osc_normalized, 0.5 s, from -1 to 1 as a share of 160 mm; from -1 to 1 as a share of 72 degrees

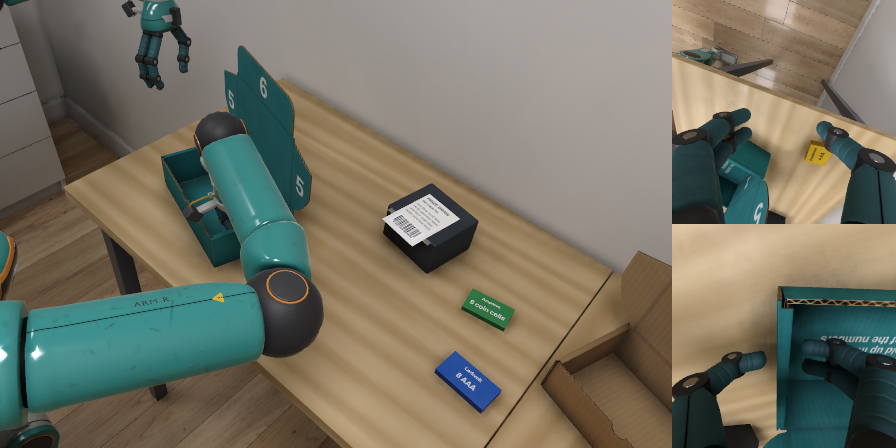R 512 -39 38, 15 3 -99, 4 100 3, 34, tips 0 -26 129, 12 25 130, -12 26 131. L 589 359 124, -7 -15 -99, 89 43 -13, 72, tips 0 45 145, 12 -44 147, -12 -44 146. Base. Camera 168 -622 768, 48 51 -71, 78 -62 8

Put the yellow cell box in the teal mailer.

[0.000, 0.000, 0.000, 0.000, 0.000, 0.000, 0.45, 0.000, 0.000, 0.000, 0.000, 0.000, 0.000, 0.000, 0.000, 0.000, 0.166, 0.026, -0.058, 0.096, -0.046, -0.075, -0.15, 0.000, 0.000, 0.000, 0.000, 0.000, 0.000, 0.000, 0.000, 0.000, 0.000, 0.000, 0.000]
